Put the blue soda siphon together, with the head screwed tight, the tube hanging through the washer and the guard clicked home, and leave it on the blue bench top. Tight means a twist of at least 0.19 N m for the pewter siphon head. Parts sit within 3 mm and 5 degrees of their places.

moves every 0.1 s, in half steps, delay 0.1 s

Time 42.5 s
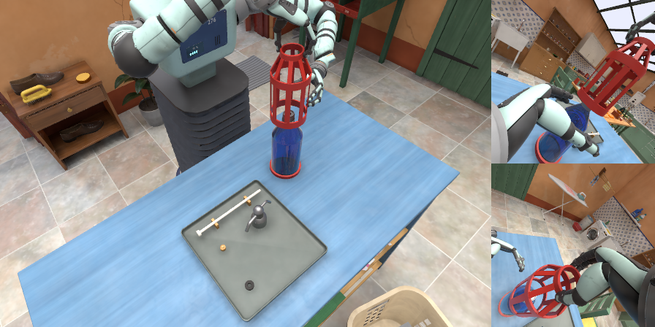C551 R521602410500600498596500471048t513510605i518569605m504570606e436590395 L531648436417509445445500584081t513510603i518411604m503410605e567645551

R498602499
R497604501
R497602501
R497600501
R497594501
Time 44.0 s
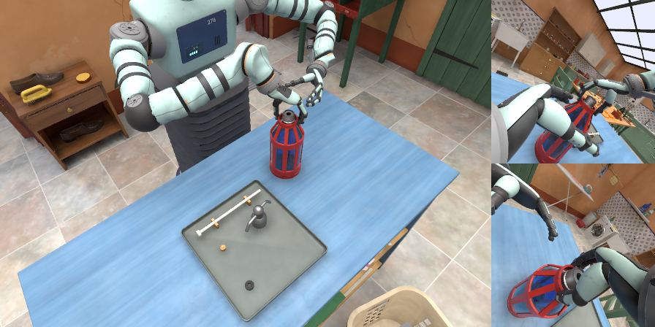C551 R521649410500600498596499471048t513510604i518569605m503570605e432621389 L531648436417509445445500584081t513510603i518411604m503410605e567645551

hold
hold
R496516498
R496518498
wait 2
R496510500
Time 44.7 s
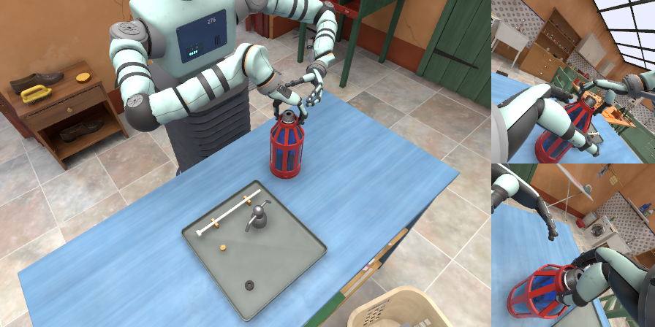C551 R521650410500600498596499471048t513509604i518569605m503570605e432621389 L531648436417509445445500584081t513510603i518411604m503410605e567645551

R496502500
R496496500
R496490500
R495490502
hold
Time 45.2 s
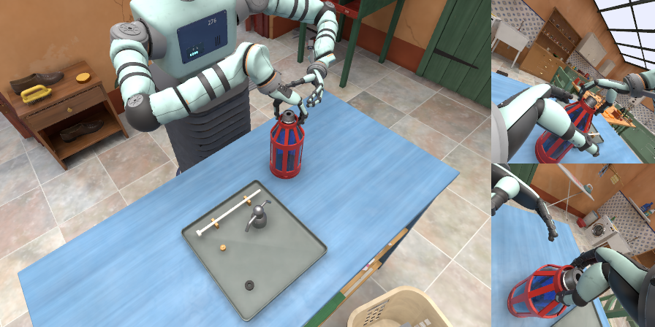C551 R521649409499600498596500471048t513509604i518569605m504570606e432620389 L532649435417509445445500584081t513510603i518411604m503410605e567645551

hold
Rt501520497i499487499m500492499
R497490501t501500500i500499500m500499500
R497490501t500499500i500501500m500501500
R496490503t500499500i500501500m500501500
R495490502t500499500i500502500m500502500
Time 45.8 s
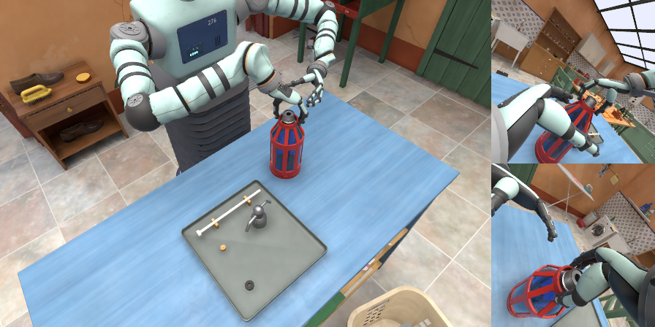C551 R521648410500600498596500471052t513507604i518571606m503572606e432619389 L531648436417509445445500584081t513510603i518411604m503410605e567644551

R496490500t500498500i500502500m500502500
R497476501t500492499i500508499m500508499
R497458501t500489499i500513499m500513499
R496446495t500491500i500509500m500509500e505476503
R492442489t500496500i499502500m500503500
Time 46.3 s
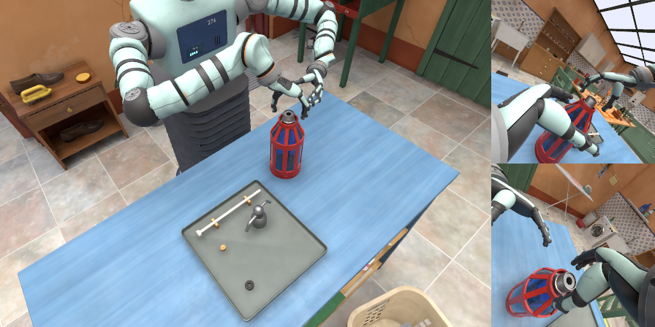C551 R521640409499600498596500471074t513497604i518584605m503584605e432615389 L531648436417509445445500584081t513510603i518411604m503410605e567645551

R490456481m500498500
R490474477
R492486485m500498500
R495494493
hold
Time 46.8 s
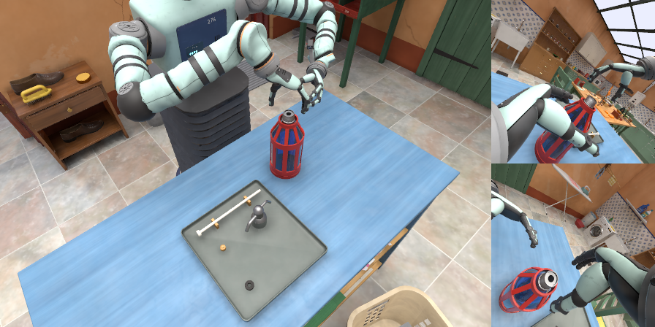C551 R520633405499600498596500471073t513497604i517581605m503582605e430611388 L531648435417509445445500584081t513510603i518411604m503410605e566645551

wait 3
Ri500501500m500499500
Rt500499500i499503500m500488498
Rt500496500i497505500m501466485
Rt500494500i496506499m501461469
Rt500494499m501470461
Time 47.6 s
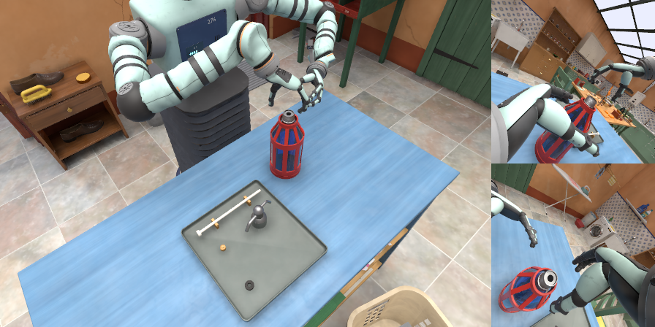C551 R520633405499600498596500471065t513494604i515586605m504557597e430611388 L531648436417509445445500584081t513510603i518411604m503410605e566645551

Ri498502499
hold
Rm501499496
hold
hold
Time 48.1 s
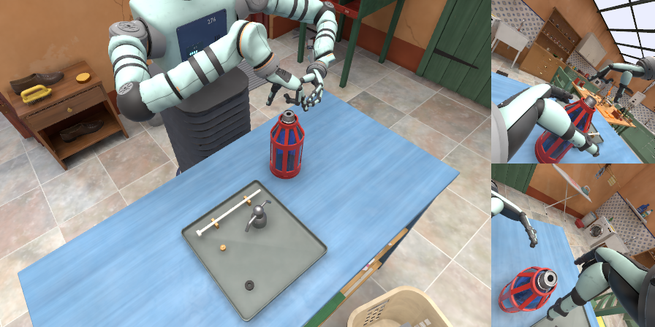C551 R520633405499600498596500471060t513489603i513587604m505536563e430611388 L531648436417509445445500584081t513510603i518411604m503410605e566645551

R487506473500506500500t500508501i500497501
R479516442500514500500t500511499i500492498
R472522420499518497500t500514493i500488492
R466526410499522497500t500513487i500489488
R466528406498524499500t500510488i500490488
